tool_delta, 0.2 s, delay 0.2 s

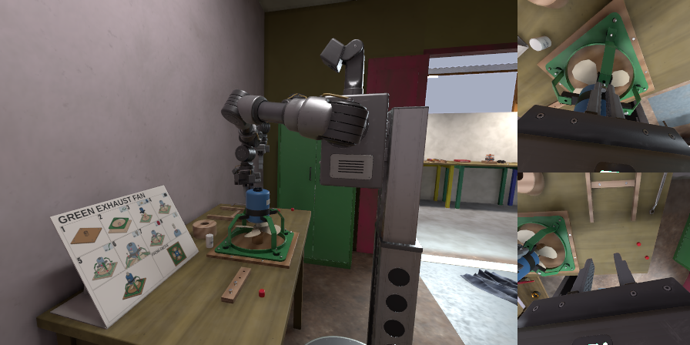R 12 157 1326, 0 100 0, 8 0 100, 36. L -42 279 1078, 8 99 -13, 87 -1 49, 10. Base. Camera 459, 0 14 99, 100 0 0

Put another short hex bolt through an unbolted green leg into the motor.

R500500500 L500500505500500500497 B500500500
